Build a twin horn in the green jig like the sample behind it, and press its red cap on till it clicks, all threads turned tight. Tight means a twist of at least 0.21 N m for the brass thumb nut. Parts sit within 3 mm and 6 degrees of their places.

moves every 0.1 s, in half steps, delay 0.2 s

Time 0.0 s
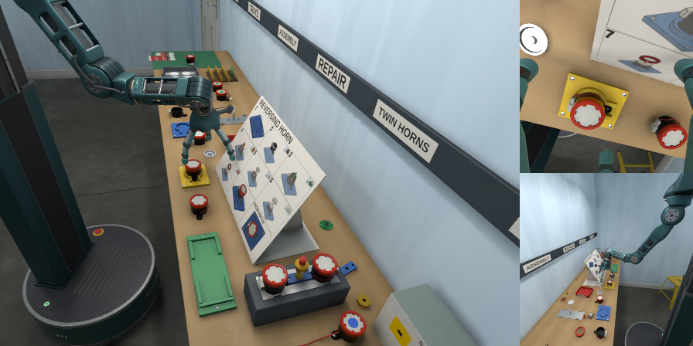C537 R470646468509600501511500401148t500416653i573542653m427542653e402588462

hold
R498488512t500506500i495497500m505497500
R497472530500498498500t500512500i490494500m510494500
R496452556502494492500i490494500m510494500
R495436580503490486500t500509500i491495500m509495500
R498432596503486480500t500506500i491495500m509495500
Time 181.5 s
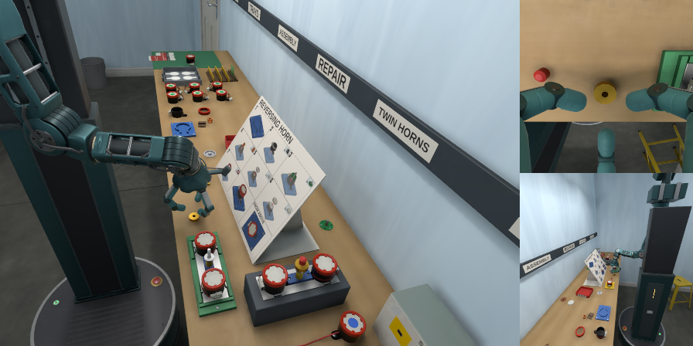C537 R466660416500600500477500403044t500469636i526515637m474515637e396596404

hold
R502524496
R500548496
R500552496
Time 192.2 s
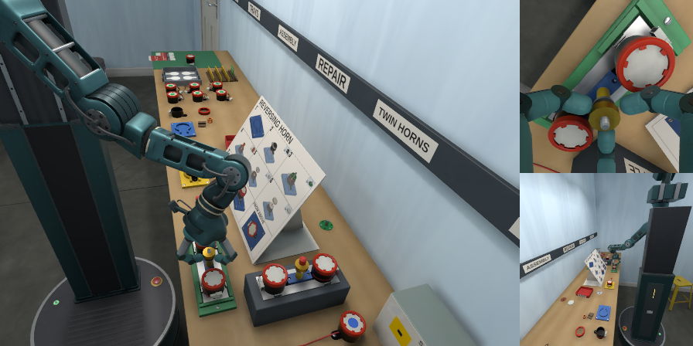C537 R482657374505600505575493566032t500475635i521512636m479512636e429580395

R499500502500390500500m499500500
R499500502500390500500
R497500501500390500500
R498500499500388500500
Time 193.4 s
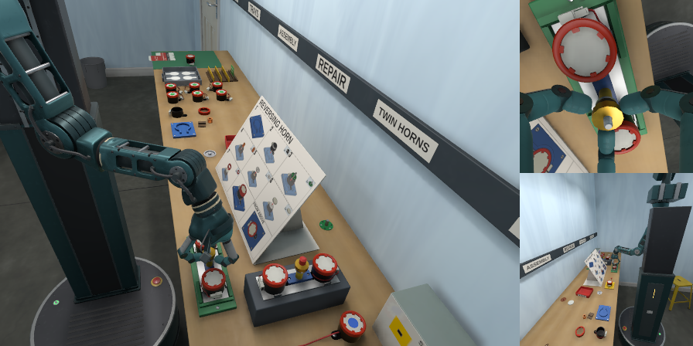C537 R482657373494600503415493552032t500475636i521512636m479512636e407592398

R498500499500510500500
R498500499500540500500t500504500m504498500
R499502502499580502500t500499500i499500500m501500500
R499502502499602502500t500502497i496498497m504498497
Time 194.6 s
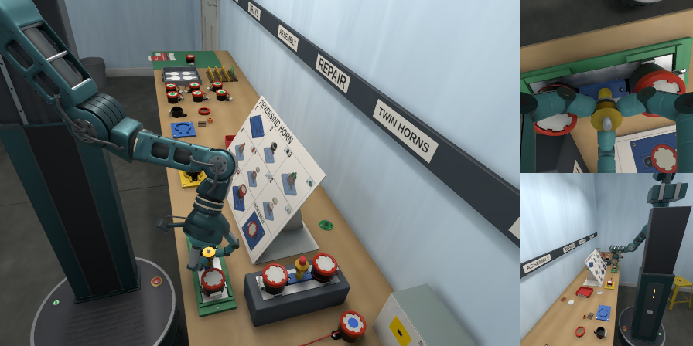C537 R482657373504600506551493586024t500480636i518510635m483510636e426583397

R500500500500610500500
R500500500500610500500
R498500499500612500500
R498500499500612500500
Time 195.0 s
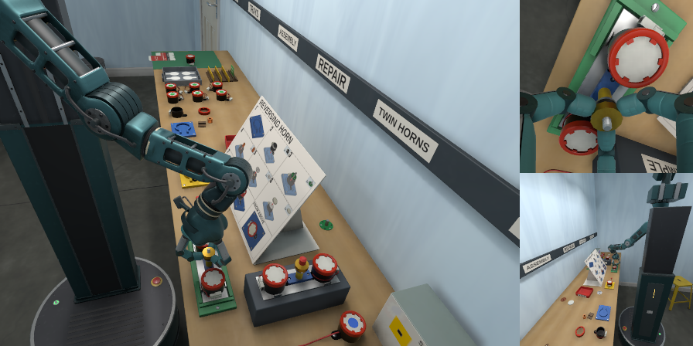C537 R482657373507600501599493509024t500480636i518510635m483510636e437573389

R498500499500612500500
R500500500500612500500
R500500500501610498500
R500500500501610498500
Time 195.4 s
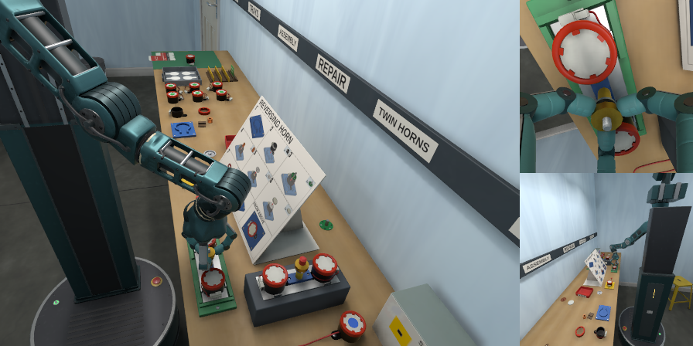C537 R482657373505600495573493432024t500480636i518510636m483510636e433575385

R500500500501612498500
R500500500500612500500
R499500502500612500500
R499500502498612499500
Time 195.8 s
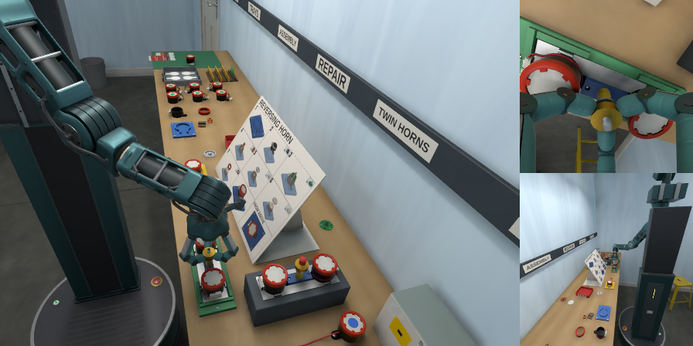C537 R482658373500600493498493400024t500480636i518510636m483510636e422583386

R500500500498610499500
R500500500500610500500
R500500500500612500500
R502500501498608499500
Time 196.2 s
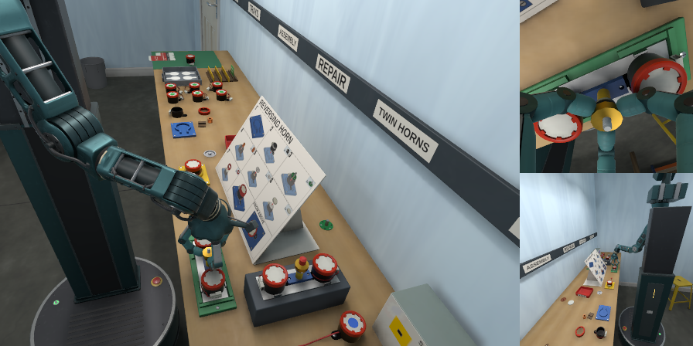C537 R481658373494600495425492434024t500480636i518510636m483510636e411590391

R502500501498604499500
R502500501499580497500
R502500501499538497500
Rt500504497i493495495m507495495
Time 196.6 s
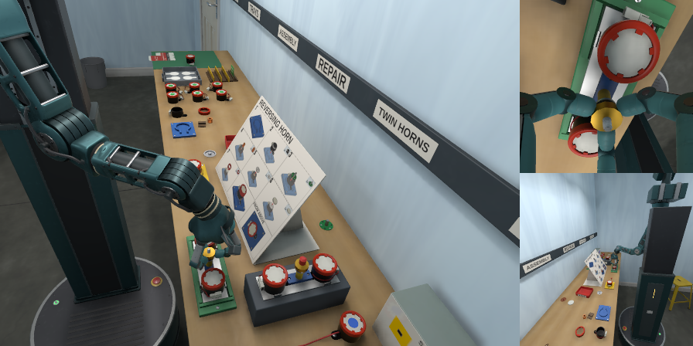C537 R482658373492600500401492507024t500480636i518510636m483510636e406592396

Rt500504498i494495496m506496496
Ri494495496m506496496
R502500501502498501500t500502499i497498498m503498498
R502500501502492501500t500501500i499500500m501500500
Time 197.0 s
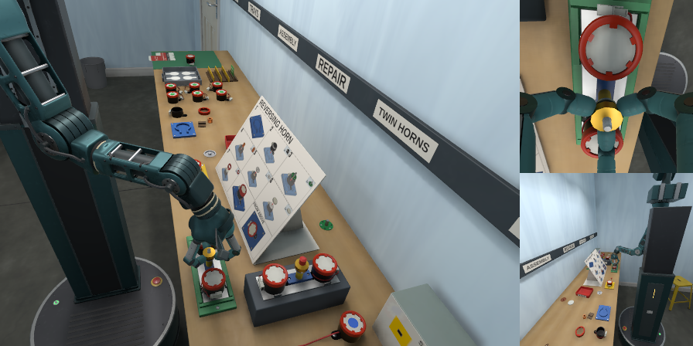C537 R482658373493600500401493516024t500479636i518510636m483510636e406593396

R500500500499468502500t500499500i501500500m499500500
R500500500499432502500t500498500m499501500
R500498500502406501500t500498500i501501500m498501500
R500498500503394499500t500498500
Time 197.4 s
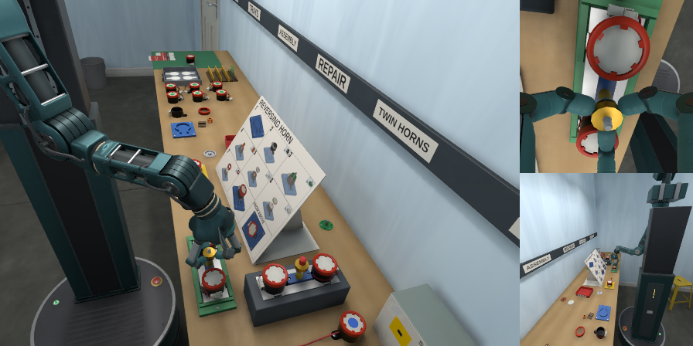C537 R482657373492600498401492490027t500478636i519511636m481511636e407592395

R501498498503390499500t500498499i501501499
R501498498502388501500t500499500
R501496498500388500500
R503498499500390500500m499500500
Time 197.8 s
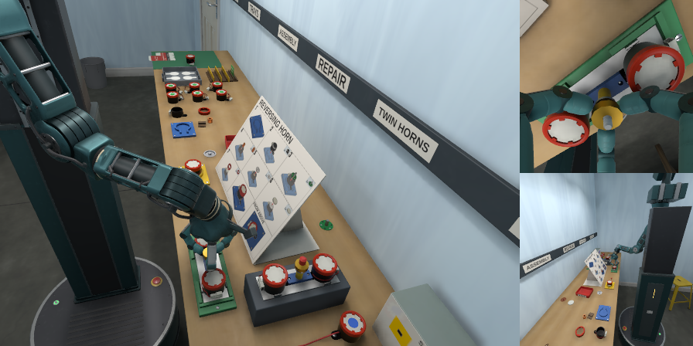C537 R482657373495600495431493428031t500476636i521512636m480512636e412590391

R502500501502390501500
R500500500502388501500i500500501
R500500500500388500500
R500498500500390500500m499500500
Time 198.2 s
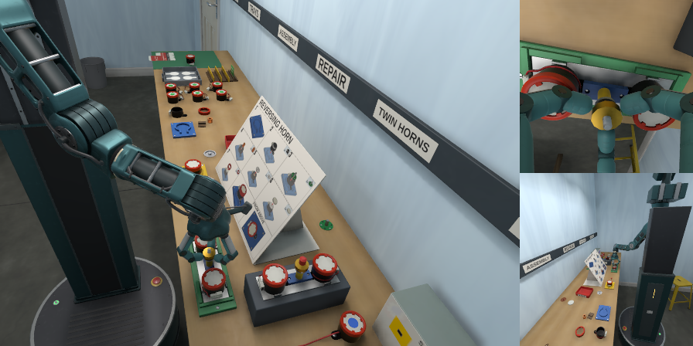C537 R482657373500600493508493401032t500476636i521512636m479512636e423582386

R502498501502390501500t500499500
R502498501502388501500
R501500503500388500500
R499500502500390500500
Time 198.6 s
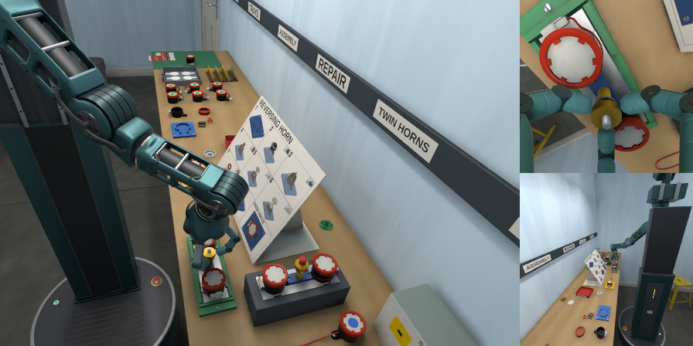C537 R482657373506600497585493448032t500475636i521512636m479512636e437571385

R500498500500390500500
R500500500500390500500
R499500502500388500500
R499500502500388500500
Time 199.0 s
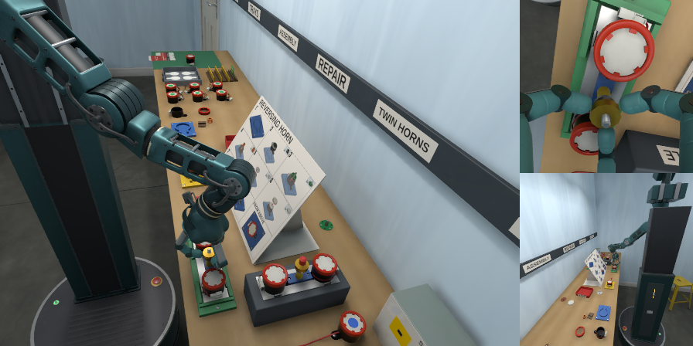C537 R482657373506600502596493528033t500475636i521512636m479512636e436574391

R497500501500390500500
R497500501500390500500
R500500500500390500500
R500500500500390500500
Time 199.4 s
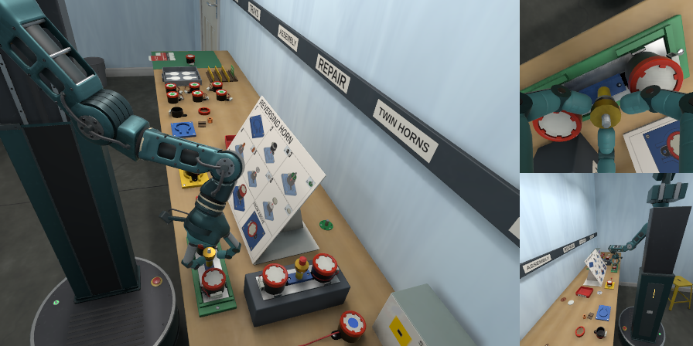C537 R482657374502600507544493590033t500475636i521512636m479512636e425583397

R497500501500388500500
R497502501501388498500
R498502499501390498500
R498500499501392498500
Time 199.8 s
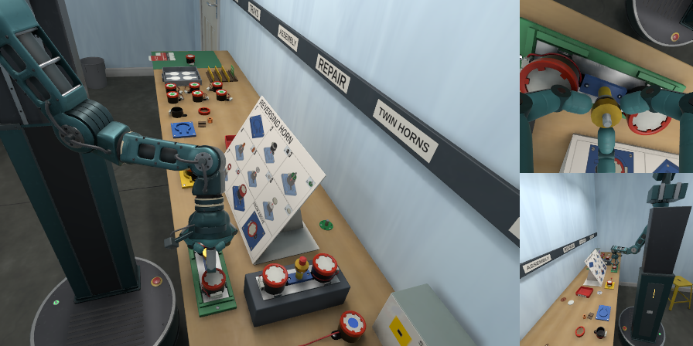C537 R482657374496600507463492592033t500475636i521512636m479512636e413590399

R498500499501408498500
R499500497498448499500
R501500498498484499500
hold
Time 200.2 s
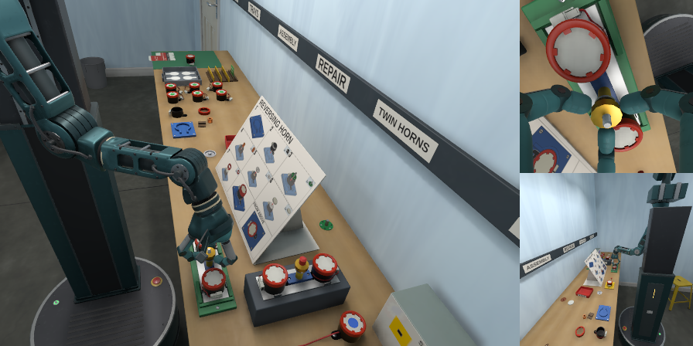C537 R482657373494600504415493553033t500475636i521512636m479512636e407592398

hold
R498500499
hold
R498500499
hold
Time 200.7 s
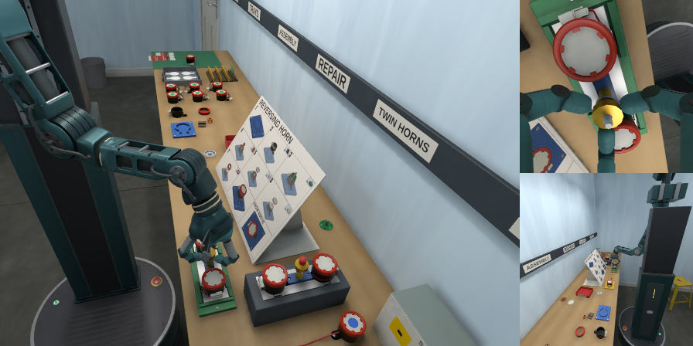C537 R482657373494600504415493552033t500475636i521512636m479512636e407592398

hold
R497500501500504500500t500501500i499499500m501500500
R498500499500514500500t500505500i496497500m504498500
R500500500500548500500
R502500501502586501500t500504500i496497500m504498500
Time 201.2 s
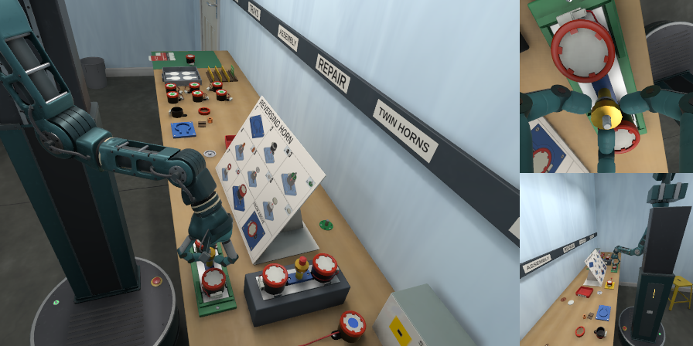C537 R482657373494600504415493553033t500475636i521512636m479512636e407592398

R500500500499606502500t500500499i499499499m501499499
R500500500499610502500t500503498i495497497m505497497
R500500500500610500500t500506496i491495494m509495494
R500500500500612500500t500508496i490494493m510494493
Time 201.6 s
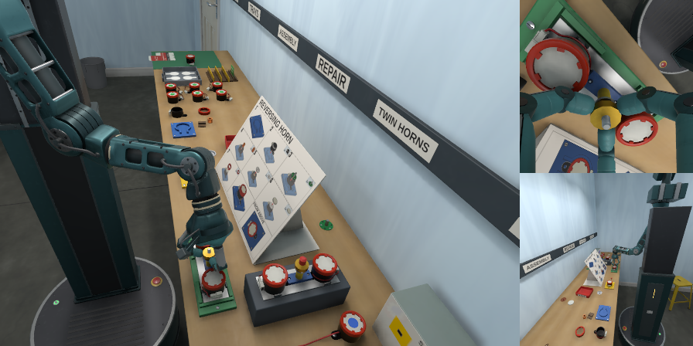C537 R482657373497600507465492593027t500477636i518510637m481511637e414589398

R500500500500612500500t500507496
R501500498499612502500
R501498498499612502500
R501498498500612500500t500506497
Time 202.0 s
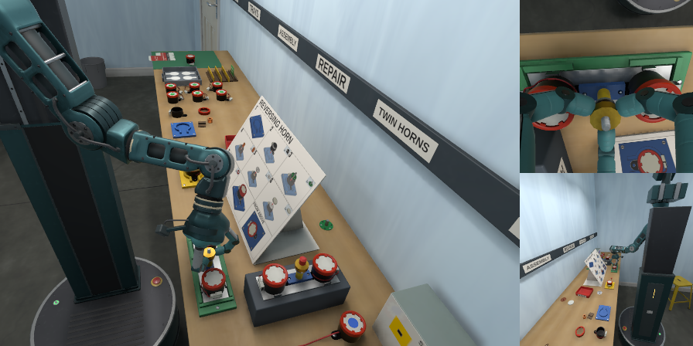C537 R482657374503600507546492589024t500479635i517510636m482511636e426582396

R501498498500610500500
R501498498500610500500
R500498500500612500500
R498498499500612500500
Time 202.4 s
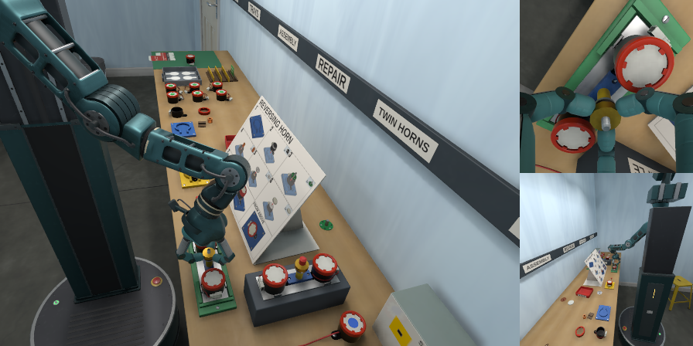C537 R482657373507600502596493525024t500479636i517510636m482510635e436574391

R499498497500612500500
R499500497500612500500
R499500497500612500500
R498498499501612498500
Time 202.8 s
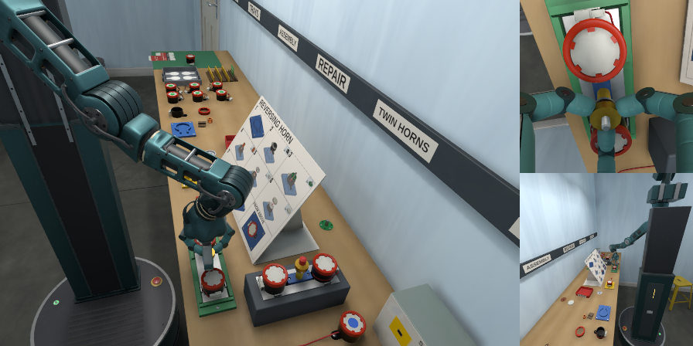C537 R482657373506600496583493445024t500479636i517510636m482510635e435573385

R498500499499610497500
R498500499499612497500
R500500500498612499500
R500500500498612499500
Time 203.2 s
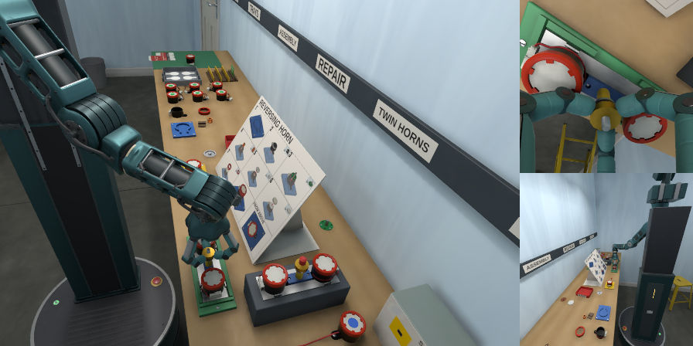C537 R482657373500600493516493401024t500479636i517510636m482510635e424582385

R500500500499612497500
R500500500499612497500
R500500500498612499500
R500498500498610499500
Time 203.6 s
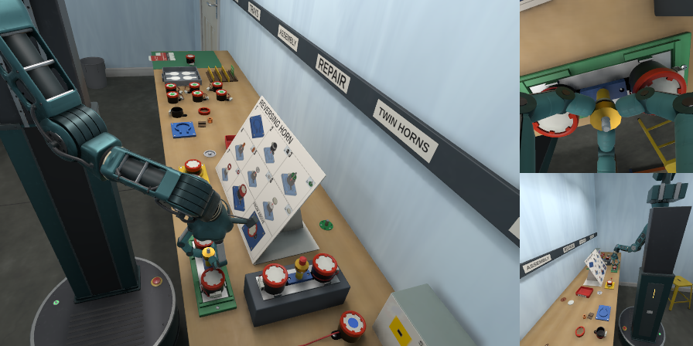C537 R481657373495600494445493417024t500479635i517510636m482510635e415587389

R502498501498606499500
R502500501498602499500
R502498501498572499500
R502498501498530499500
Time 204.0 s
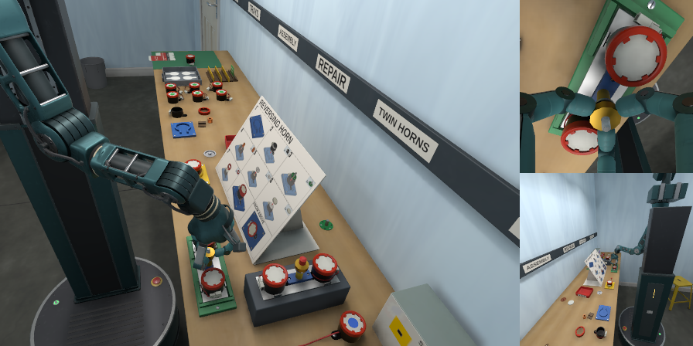C537 R481657373492600500401492493024t500479635i517510636m482510636e406592395

R502500501500506500500
hold
R500498500500500500500t500505497i492495495m508494495
R500498500500496500500t500502499i496498498m504497498
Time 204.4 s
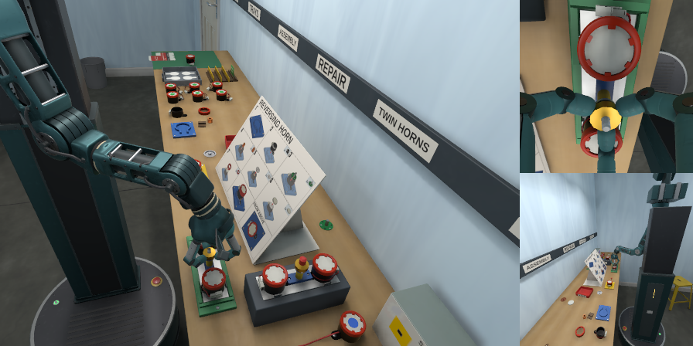C537 R482657373493600501402493516024t500479635i517510636m482510635e406593396

R500498500500490500500t500499500i500500501m501500500
R500500500500462500500i501500500m499500500
R500500500500424500500t500498500i501501500m498501500
R500500500502402501500t500498500i502501499
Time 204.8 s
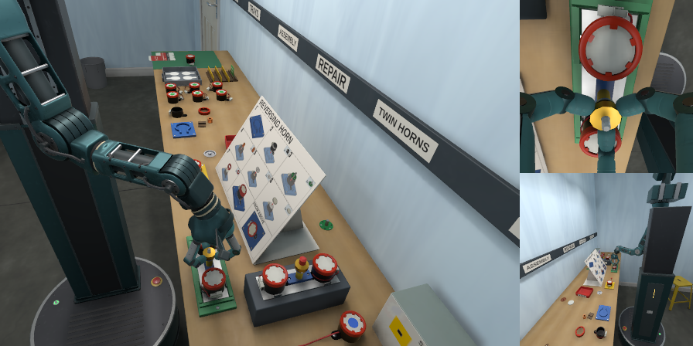C537 R481657373493600501401493509026t500478636i518510637m481511636e406592396

R500500500502392501500
R501500498500390500500
R503498499501390498500
R503498499501390498500i501501500
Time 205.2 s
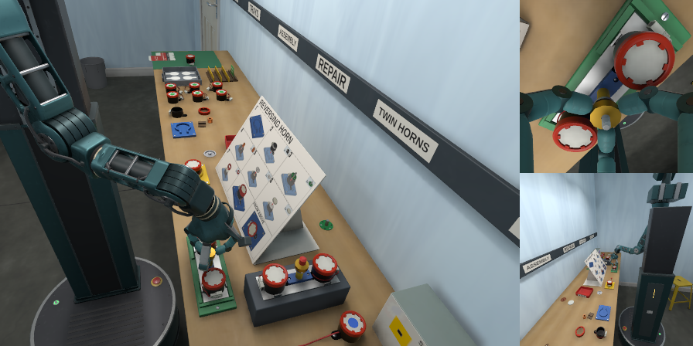C537 R481657373493600497415492449030t500476636i519511636m480512636e410590392

R500500500500388500500
R500500500500388500500m499500500
R500498500500388500500
R500498500500390500500
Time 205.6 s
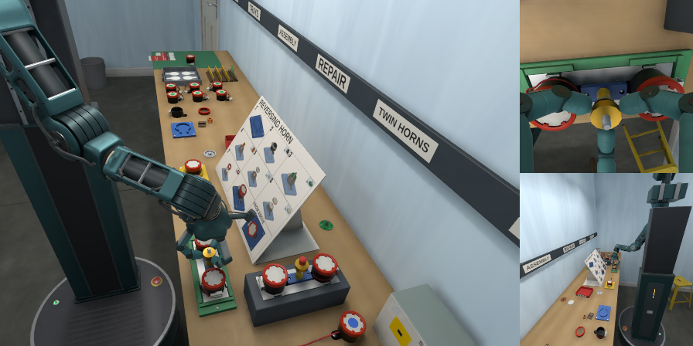C537 R482657373499600493481493402031t500475636i520512636m480512636e420584386

R500500500499390502500
R502500501499390502500
R502498501502390501500
R501498503502390501500
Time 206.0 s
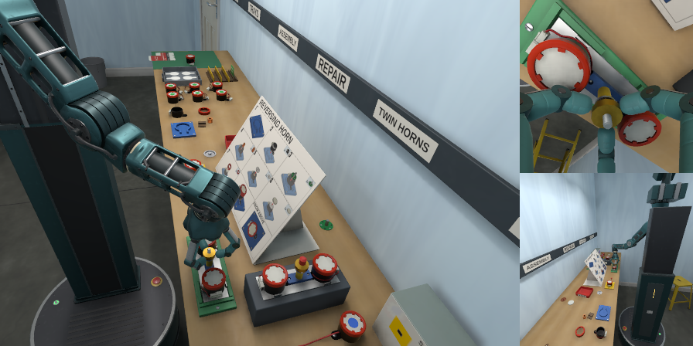C537 R482657373505600494568493427032t500475636i521512636m479512636e434574385

R501500503500390500500
R500500500500388500500
R500500500500388500500
R499500502498390499500
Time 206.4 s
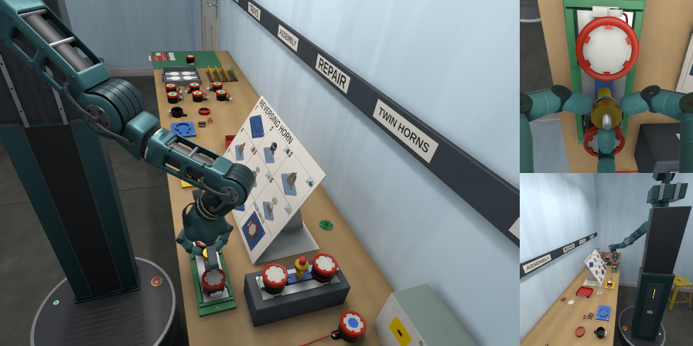C537 R482657373507600501600493501032t500475636i521512636m479512636e437573390

R497500501498390499500
R497500501500390500500
R499500502500390500500
R500500500500390500500
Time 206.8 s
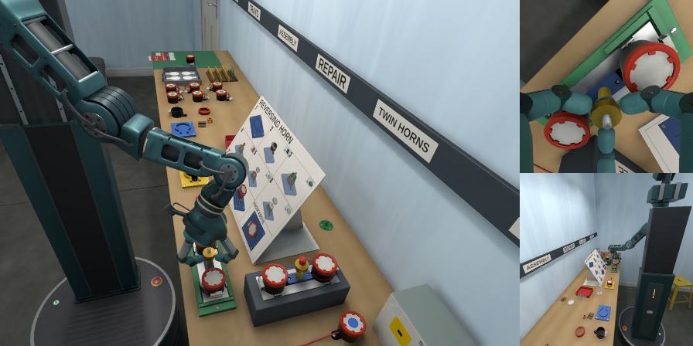C537 R482657373505600505574492567032t500475636i521512636m479512636e430580395

R497500501500388500500
R497500501498388499500
R498502499499390497500
R498500499501390498500
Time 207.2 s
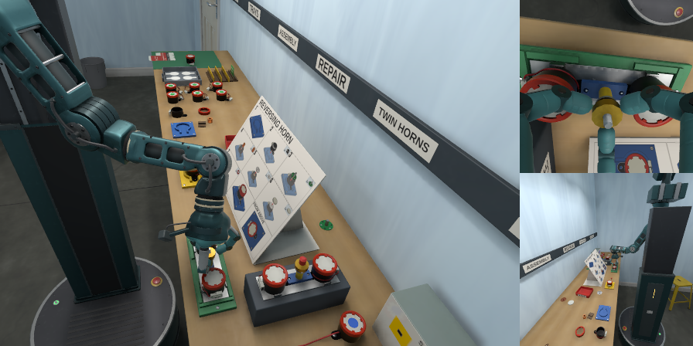C537 R482657374498600508489492599032t500475636i521512636m479512636e415589399

R498500499500392500500
R501500498498414499500
R501500498499456497500
hold
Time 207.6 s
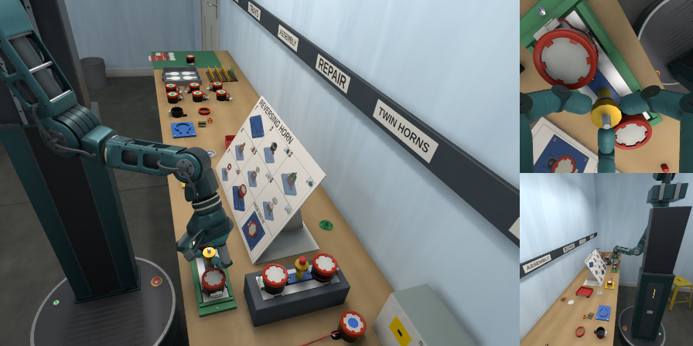C537 R482657374494600505426492567032t500475636i521512636m479512636e408592398

hold
hold
hold
R498500499499504502500t500502500i499499500m502499500
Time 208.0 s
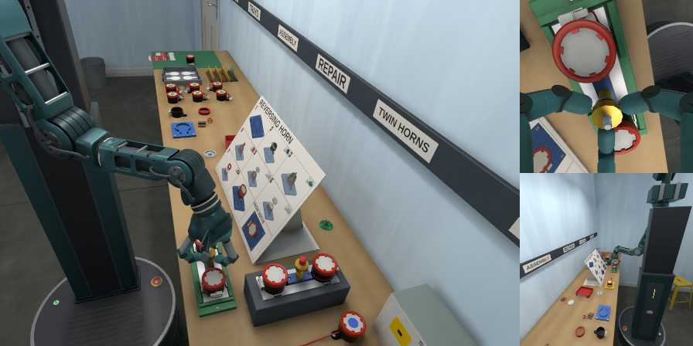C537 R482657373495600504415493552032t500475636i521512636m479512636e406593398

R498500499499514502500t500505500i496498500m504498500
R500500500502550501500
R500502500502586501500t500504500i496498500m500500501
R500502500499604502500t500500499i499499500m502499499
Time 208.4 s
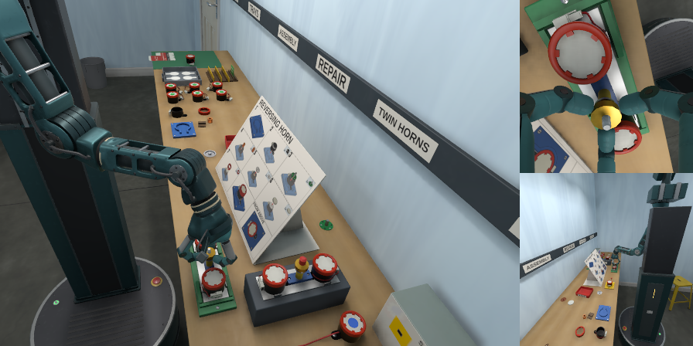C537 R482657373495600505425493566027t500478636i519511636m481511637e408592398

R500500500497610501500t500503498i495497497m506497496
R502500501497612501500t500505496i492495494m510494493
R503502499498612499500t500507496i490495493m511493493
R501500498500612500500i491495494
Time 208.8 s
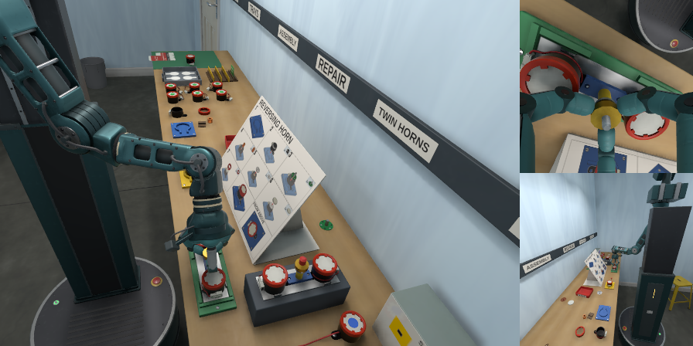C537 R482657374499600507496493600025t500479636i518510636m482511636e417588398

R501498498500612500500
R501498498500610500500
R502498496500610500500m509495495
R501500498500612500500
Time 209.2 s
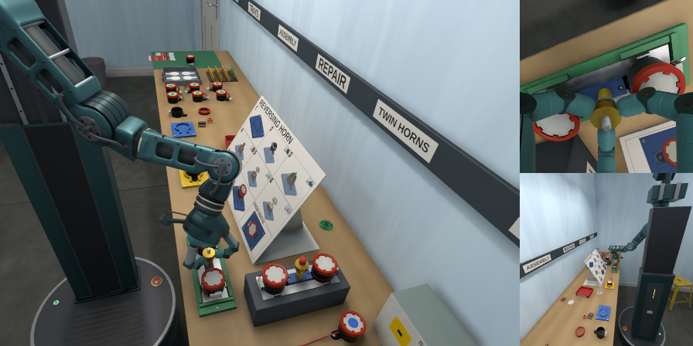C537 R482657373505600505571494570024t500479635i517510635m482510635e430580395

R501500498500612500500
R501498498500612500500
R499498497500612500500
R499500497500612500500
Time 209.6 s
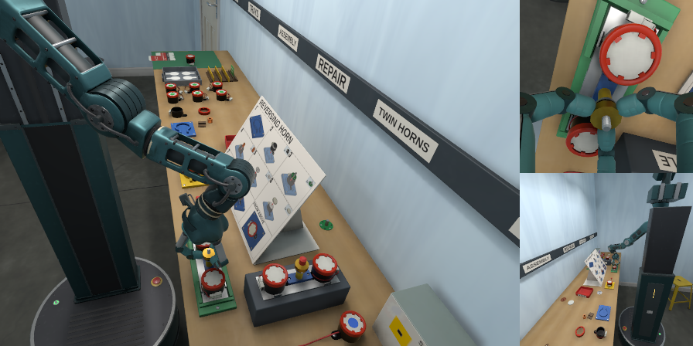C537 R482657373506600500600494505024t500479635i517510635m482510636e437573390

R499500497500612500500
R498500499501612498500
R498500499501612498500
R498500499499610497500
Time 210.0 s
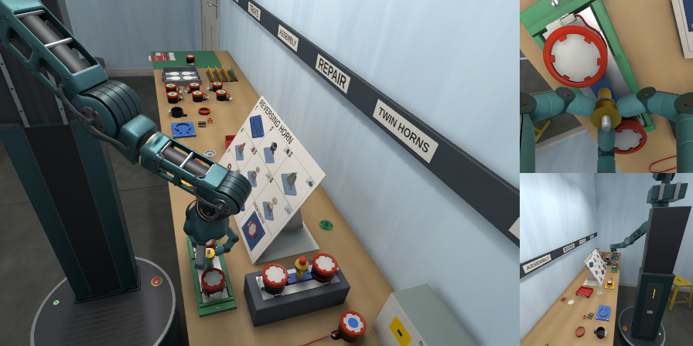C537 R482657373503600495570494429024t500479635i517510635m482510636e437571385

R500500500498610499500
R500500500498612499500
R500500500499614497500
R500500500497612496500
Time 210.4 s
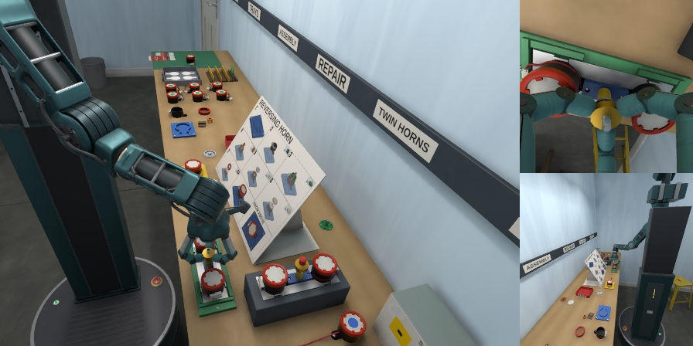C537 R481658373496600494484493402024t500479635i517510635m482510636e422583386

R499500502498612499500
R499500502498612499500
R499500502498610499500
R499500502498608499500
